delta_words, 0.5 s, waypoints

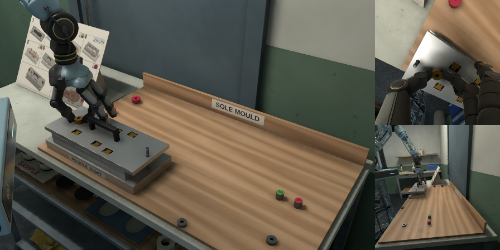R -326 618 990, 3 100 -1, 99 -3 -11, 20, tips 0 -24 175, 30 95 177, 0 20 177, -30 95 176. Base. Camera 729, 0 55 84, 100 0 0

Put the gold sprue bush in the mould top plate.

R up 1 tipaway 0 open 5t500497500i500500500m500503500r500500500 B500500500
